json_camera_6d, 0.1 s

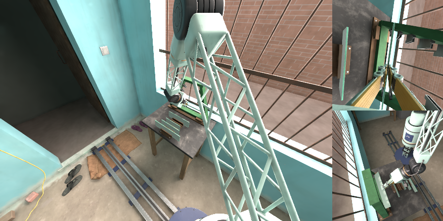R 191 -62 1067, 46 15 88, 45 -89 -8, 4. Base. Camera 848, 0 -74 -68
{"arm": {"position": [0.191, -0.062, 1.067], "rotation": [-0.765, -0.435, 0.475, 0.453, -0.888, -0.084], "gripper": 0.004}, "base": [0.000, 0.000, 0.000]}

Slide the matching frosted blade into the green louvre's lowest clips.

{"arm": {"position": [0.195, -0.059, 1.077], "rotation": [-0.766, -0.436, 0.472, 0.452, -0.888, -0.087], "gripper": 0.000}, "base": [0.000, 0.000, 0.000]}
